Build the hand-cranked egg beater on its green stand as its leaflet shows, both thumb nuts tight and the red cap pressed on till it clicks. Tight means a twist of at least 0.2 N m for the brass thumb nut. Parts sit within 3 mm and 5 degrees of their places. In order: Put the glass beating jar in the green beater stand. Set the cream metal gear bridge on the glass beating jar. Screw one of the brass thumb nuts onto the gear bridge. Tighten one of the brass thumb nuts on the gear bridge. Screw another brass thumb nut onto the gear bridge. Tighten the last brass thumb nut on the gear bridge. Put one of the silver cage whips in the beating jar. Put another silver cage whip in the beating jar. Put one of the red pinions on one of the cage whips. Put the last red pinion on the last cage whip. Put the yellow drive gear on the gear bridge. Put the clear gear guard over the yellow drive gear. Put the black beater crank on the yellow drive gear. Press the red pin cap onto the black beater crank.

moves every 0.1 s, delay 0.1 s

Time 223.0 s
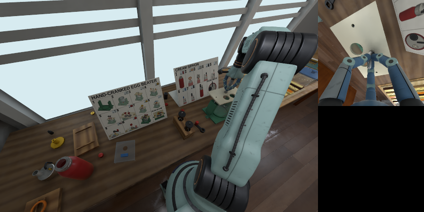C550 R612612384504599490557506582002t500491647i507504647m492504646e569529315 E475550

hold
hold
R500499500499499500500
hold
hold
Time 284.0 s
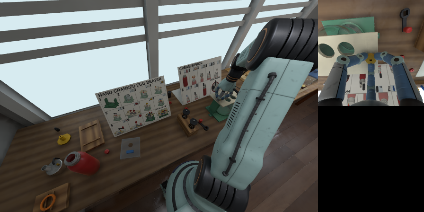C550 R601626375500600500404500530018t500483645i514509646m485509645e564521307 E475550

R500499500500559500500t500522487
R500499500500560500500
R500499500500558500500
R500499500500550500500
R500499500500542500500
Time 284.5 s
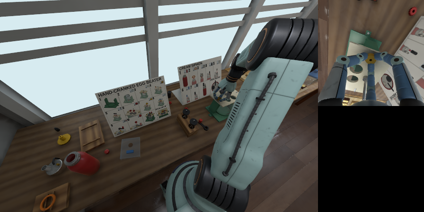C550 R601626375500600500482500598018t500483645i514509645m485509645e564521307 E475550

R500499500500538500500
R500499500500537500500
R500499500500537500500t500517491i479486486m520486487
R500499500500537500500t500515492i482487488m518488489
R500499499500537500500
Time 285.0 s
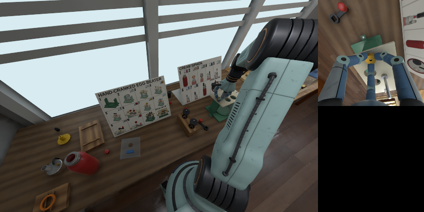C550 R601626375500600500550500586018t500483646i514509646m485509645e564522308 E475550

R500499499500537500500t500516492
R499499500499536500500
R499499500499537500500m517487489
R499499500500538499500t500517491i479487486m518485487
R499499500500536499500t500520489i476486484m521483485
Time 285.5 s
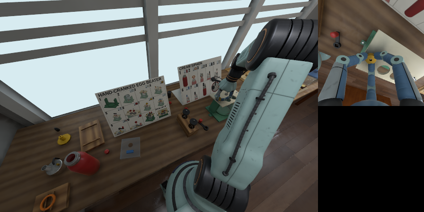C550 R601626375500600500594500534019t500482646i515507646m486510645e564522308 E475550

R499499500500526500500t500522487i472486481m523481482
R500500500500500500500t500523487i470486480m524480481
Ri469487479m523480481
hold
hold
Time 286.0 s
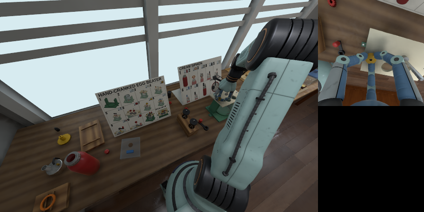C550 R601626375500600500599500515018t500483645i516507646m486510645e564522308 E475550

hold
R499500500500501500500
R499500500500507500500m522479481
R500500500500512500500
R500500501500515500500
R500500501500516500500
R500500501500515500500i469488479
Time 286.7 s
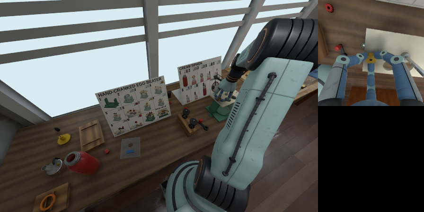C550 R601626375500600500600500503018t500482645i516506646m486508645e564522308 E475550

R500500501500515500500m523484482
R500500501500512500500
R500500500500498500500
hold
hold
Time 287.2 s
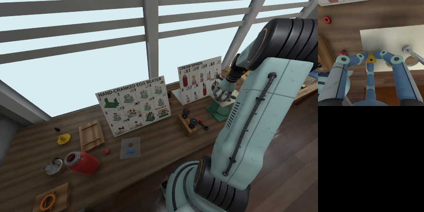C550 R601626375500600500599500484018t500483645i517507646m486506644e564521308 E475550

hold
hold
R500500501500507500500t501522487i468488479m523485483
R500500501500514500500
R501500501500517500500
R500500500500500500500
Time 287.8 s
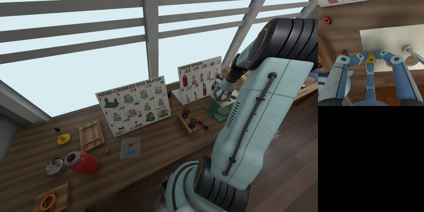C550 R601626375500600500597500477018t500483645i517507646m486507644e564521308 E475550

hold
Rt501522487i467490479
hold
hold
R500500500500502500500
R500500500500506500500
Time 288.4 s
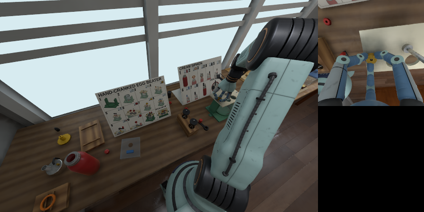C550 R601626375500600500598500478018t500484645i517507646m486507644e564521307 E475550

R500500500500511500500t501522487i467489478m523485483
R501500501500514500500t501522487
R500500500500497500500t501522487i466490478m522484484
Rt501522487
Rt501521488
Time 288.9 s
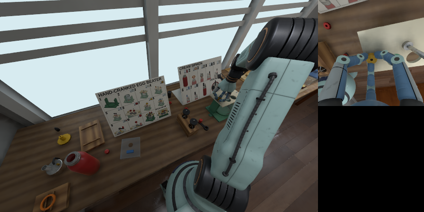C550 R601626375500600501595500470018t500484645i517507646m486508644e564521307 E475550

Rt502521488
Rt502521488
R500500500500502500500t502521488i466490478
R500500500500508500500t502521488m523485484
R500500500500514500500t502521488
R501500500500516500500t502521488
R500500500500496500500t502521488m522483484
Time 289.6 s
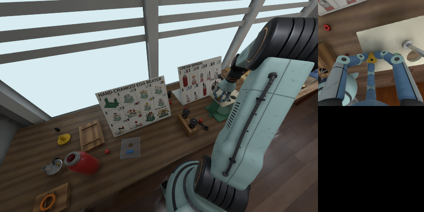C550 R601626375501600501593500464018t500484645i518507646m487509644e564521307 E475550

Rt502521487i464492477m521482484
Rt502521488
Rt502521488m522484484
Rt502520488
Rt501514493i476491487m515489491
Rt500503499i494498498m504497499
Rt500498500i501501500m499501500
Rt500497500i502502500m497501500
Rt500497500i502503500m497501500
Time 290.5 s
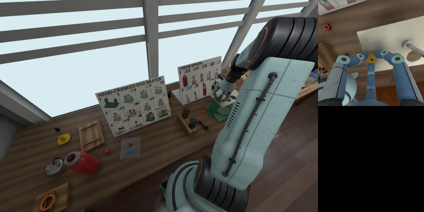C550 R601626375501600501595500468021t500483645i519508647m486509645e564521307 E475550

Rt500498500i501502500m498501500
Rm498501500
Rt500498501i500501500m497501501
Rt500497501m497502501
Rt500497501i500501500
Rm498501501
Rt500498500
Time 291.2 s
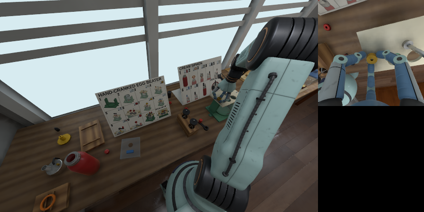C550 R601626375501600501595500468031t500477646i521511647m480512647e564521307 E475550

hold
R500500500500493500500
R501500501500471500500
R501499501500451500500
R501499500499443501500
R500499500499443501500t500504500i495498500m505497500
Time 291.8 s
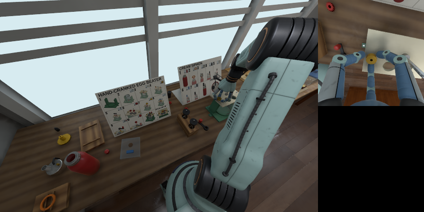C550 R601626375500600501599500517032t500475646i521512647m479512647e564521307 E475550

R500500501500441500500
R500500501500448500500t500504501i495497500m505497500
R500500500500470500500t500504500i496498499m501500499
R500500500500490500500t500505500i500499499
Rt500504498i494496497m507496497
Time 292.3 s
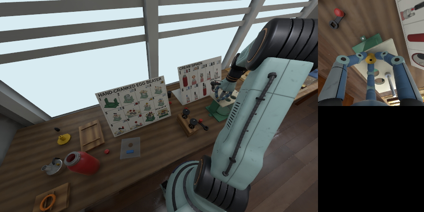C550 R601625375500600500556500583023t500481647i516510647m483510647e564521307 E475550

Rt500508496i488492494m514492494
Rt500513493i481488489m520488489
Rt500516491i478487486m522487486
Rm522488486
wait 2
Rm522487486
hold
R500498499
hold
Rt500516492i478487486m523487486
Rt500517491i476486485m524486485
Ri476486484m524486484
Rt500520488i473484480m528484480
R500498499500505500500t500522487i471483478m530483478
R500498499500512500500
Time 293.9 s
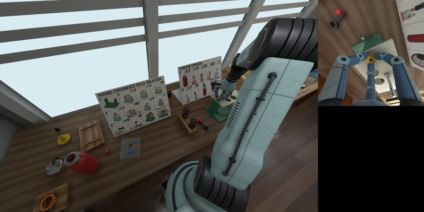C550 R601626375500600500556500583019t500483646i515509646m485508646e564521307 E475550

R500498499500515500500m529482478
R500498499500516500500i470483478
R499498500500516500500
R499498500500516500500m525480479
R499498500500516500500
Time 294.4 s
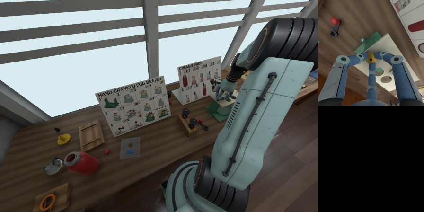C550 R601626375500600500574500568018t500483645i516507646m488511646e564521307 E475550

R499498500500517500500i467487477m523477479
R499498500500514500500
R499498500500509500500i466490477m521474479
R500500500500500500500
Rt501522487i465492477m519472480
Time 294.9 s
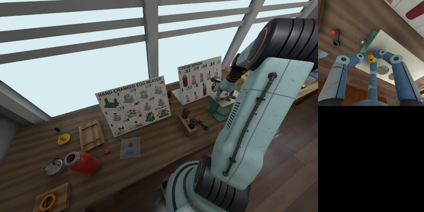C550 R601626375500600500589500545018t500483645i517505646m491513645e564521307 E475550

hold
Rt501522487i464492477m519471480
hold
Rt501521488i465492478m519472480
Rt500511495i483494492m511486492
Rt500499500i500499500m500501500
Rt500498500i502501500m498501500
R499500500t500496500i503503500m496502500
Rt500494500i504506500m491502500
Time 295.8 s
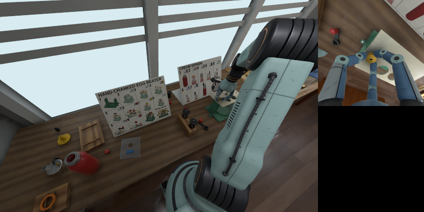C550 R601625375500600500588500548023t500480646i520505646m489514646e564521308 E475550

Rt500494500i504507500m489501500
Rt500497501i502505500m491499501
Rm496498501
hold
Rm500499500
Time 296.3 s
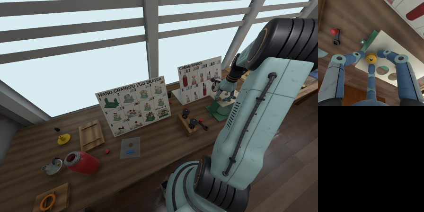C550 R601626375500600500588500547036t500474647i523512646m478514647e564521307 E475550

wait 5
R500501500
hold
hold
R500498500
R499488500501500500500
R496478499504500499500
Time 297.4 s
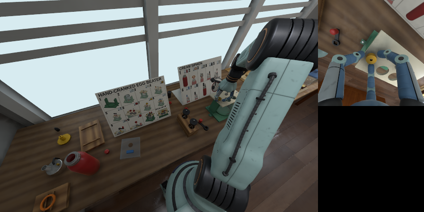C550 R601626375500600500588500547036t500474647i523512646m478513646e564521307 E475550

R486475496512498496500
R473475492521497492500t500499500i500501500m499500500
R458477487527496491500
R447481484528494492500
R442485483524493493500
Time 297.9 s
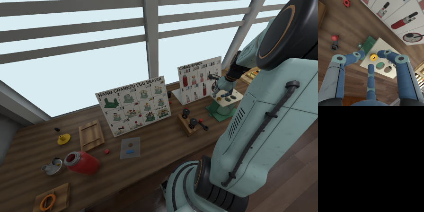C550 R590613373509596528585478548037t500473647i523513646m477513647e552509288 E475550

R442488483517493496500
R441490485511493499500
R440491485506493501500
R439492485503492502500
R440493485502492503500
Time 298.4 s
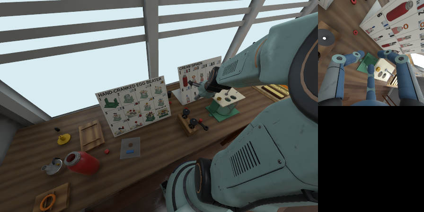C550 R559606364510582556577458548037t500473647i523513646m477513647e541504259 E475550

R439493483502491505500
R439494481502490506500
R441495480501490507500
R440494478500490509500
R440494476499490509500
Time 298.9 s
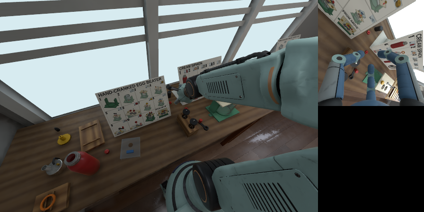C550 R527602355494579560571461558037t500473647i523513646m477513647e545504246 E475550

R440494476499489509500
R441496475498489509500
R442496475497489508500
R441497475496489508500
R441498476496490507500
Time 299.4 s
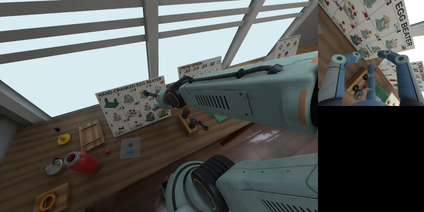C550 R496599341471578556564472571037t500473647i523513646m477513647e553505243 E475550

R440498476496490506500
R440500475495490505500
R440501475495490504500
R441502476495490503500
R440504476495490502500
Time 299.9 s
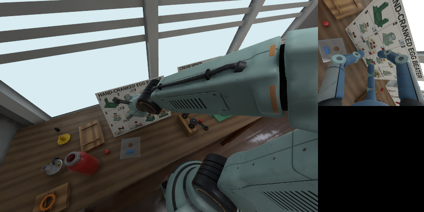C550 R464598328455578544553484583037t500473647i523513646m477513647e551504255 E475550

R440505476495490502500
R441507476495491502500
R441508476496491502500
R443510476497491501500
R442512475497490501500
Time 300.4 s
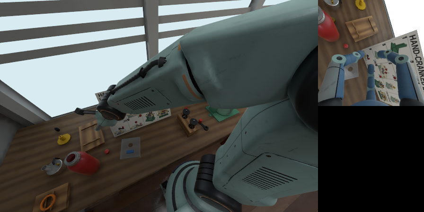C550 R433601314446579529538492592037t500473647i523513646m477513647e534505266 E475550

R442515475497490500500
R444517475498491500500
R445520474500490499500
R447523473501489498500
R449527470501487493500
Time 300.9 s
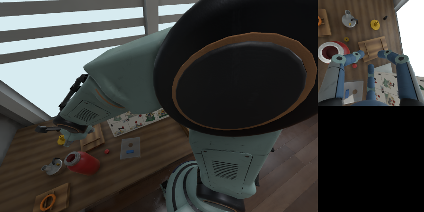C550 R403609300443580517522495597037t500473647i523513646m477513647e510511271 E475550

R453530470502486487500
R456532469500486478500
R460532468499487471500
R468527472498489472500
R478520480497493476500
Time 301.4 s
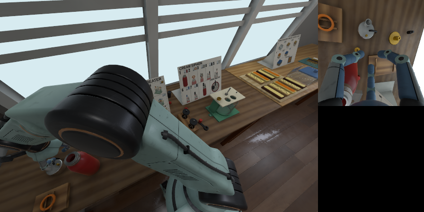C550 R380625282469595506495492600037t500473647i523513646m477513647e479531269 E475550

R483515484496495479500
R486512488497496483500
R490510491498497487500
R496506495499499492500
hold
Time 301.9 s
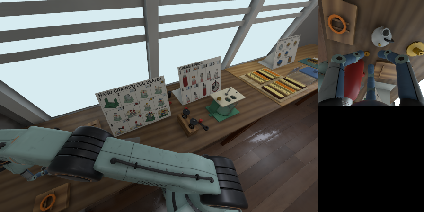C550 R372633274503600500483500599037t500473647i523513646m477513647e456567266 E475550

R500499501500500500500
hold
hold
hold
hold
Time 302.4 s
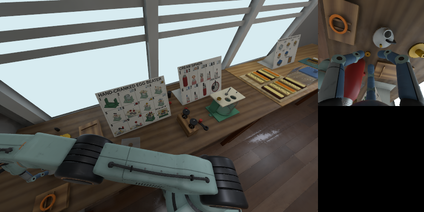C550 R372634273507600500483502598037t500473647i523513646m477513647e454573265 E475550

hold
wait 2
R506506500
R512512500
R518518503
R520524507
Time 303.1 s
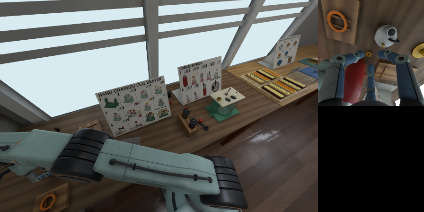C550 R375637273507600500483502598037t500473647i523513646m477513647e456566266 E475550

R520528509
R519527509
R516521507
R512516505
R505508503
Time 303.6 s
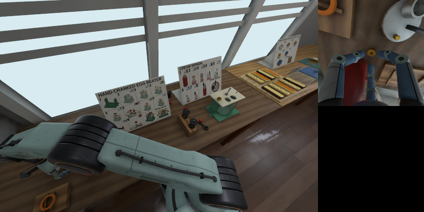C550 R385651277507600500483502599037t500473647i523513646m477513647e461556269 E475550

hold
hold
hold
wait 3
R500505500500499501500
R500511500
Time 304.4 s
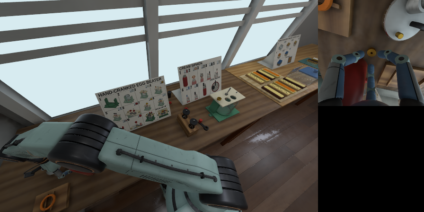C550 R385652278507600500483502599037t500473647i523513646m477513647e461556269 E475550

R500513500
R500512500
R500510500
R500509500
R500506500
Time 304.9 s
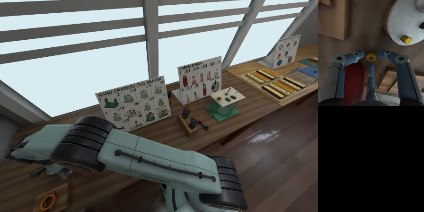C550 R385658278507600500482502598037t500473647i523513646m477513647e460558270 E475550

hold
hold
Rt500506500i495497500m505497500
Ri491495500m509495500
Rt500506500i496498500m504498500
Rt500506500i496497500m505497500
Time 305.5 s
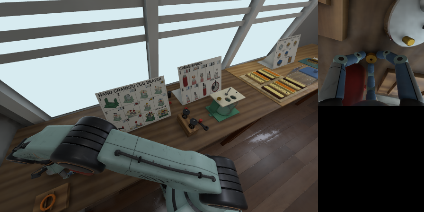C550 R385659278506600500482501598029t500478647i519511647m481511647e459559270 E475550

Rt500503499i497498499m503498499
Rt500506497i491495496m509495496
Rt500510494i486492492m514492492
Rt500510495i486492492m514492492
hold
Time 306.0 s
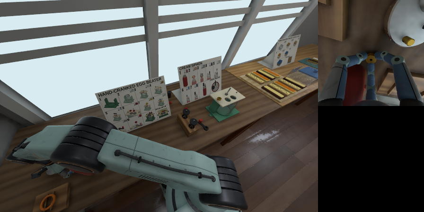C550 R385659278506600500482501598020t500482646i516509646m484509646e459559270 E475550

hold
R500491500
R499481499
R495474497
R489470495
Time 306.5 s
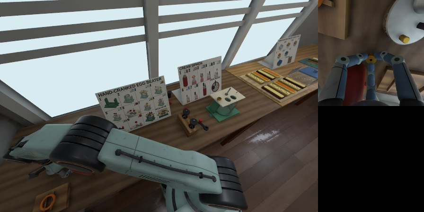C550 R385655278506600500482501598020t500482646i515508646m485509646e460557269 E475550

R482467492
R477466490
R477468489
R481472492
R495480503498500499500
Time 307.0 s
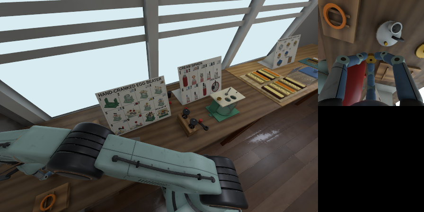C550 R377640274506600500482501598020t500482646i515508646m485509646e458562266 E475550

R511487517497499498500
R523486531496499498500i486494493m513492492
R531482539495499498500
R536481543495498498500
R539481543495496498500
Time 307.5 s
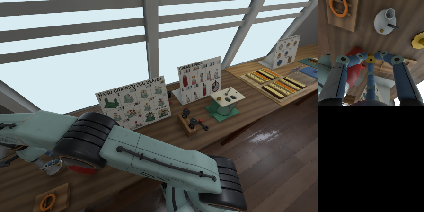C550 R382628284509599494481508598020t500482646i515509646m485509646e462555273 E475550

R544483540497494498500
R549485536498492500500
R554488531500490501500
R557490528501489502500
R557492524502488502500
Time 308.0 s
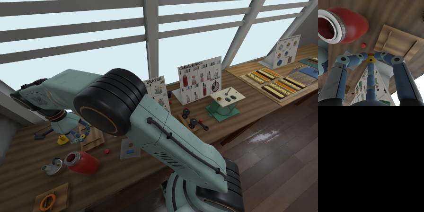C550 R407620305510599491468512594020t500482646i515509646m484509645e480534283 E475550

R559493524502487502500
R559494522502486502500
R558495522502486502500
R559495521502487501500
R558495521501487501500
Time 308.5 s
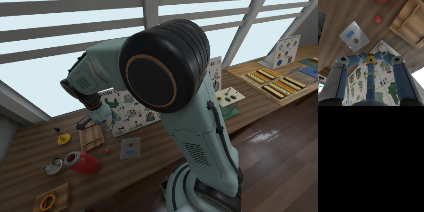C550 R435617316506600495448507585020t500482646i515509646m484509645e504517283 E475550

R558495521501486501500
R559495521501486501500
R558495521501486500500
R558495521501486500500
R557495521501487500500
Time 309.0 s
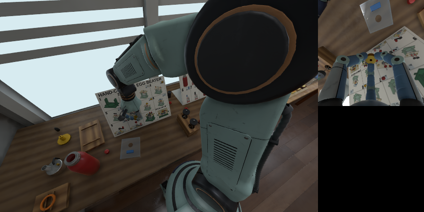C550 R470614329503600499426503568020t500482646i515509646m484509645e524509279 E475550

R558495521501487500500
R557495522501487500500
R558495522501486499500
R558495522501486499500
R559495522501486499500
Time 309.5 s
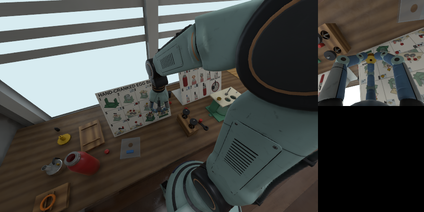C550 R501612341502600501412501547020t500482646i515509646m484509645e535506273 E475550

R559495522501486499500
R557495522501487499500
R558495523501487500500
R558496523500487499500
R558496523500487499500
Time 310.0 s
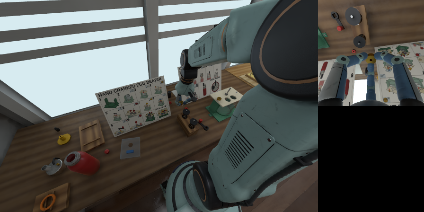C550 R534609352500600503403499523020t500482646i515509646m484509645e540506274 E475550

R558495523501486499500
R559495523501486499500
R559495523501487499500
R559496523501487499500
R560496523501486499500
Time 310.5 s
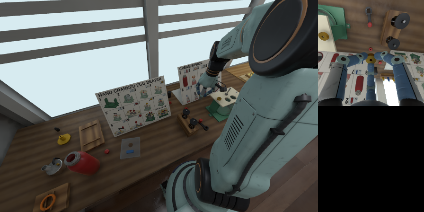C550 R562607363499600503400499500020t500482646i515509646m484509645e546508285 E475550

R560496524501486499500
R559497524501487500500
R559497524501487500500
R556498522501487499500
R536499513501492499500
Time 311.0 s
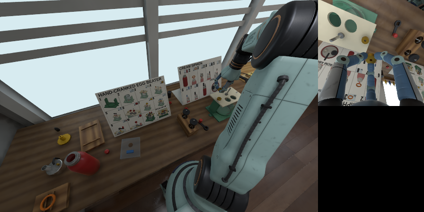C550 R597605376497600504404499473020t500482646i515509646m484509645e560516300 E475550

R512500505
hold
hold
hold
hold
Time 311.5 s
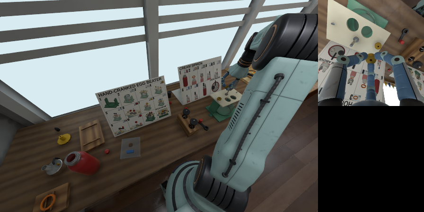C550 R606604379498600505406500466020t500482646i515509646m484509645e565519304 E475550

hold
hold
hold
hold
R525501510500494500500
R549502519501488500500
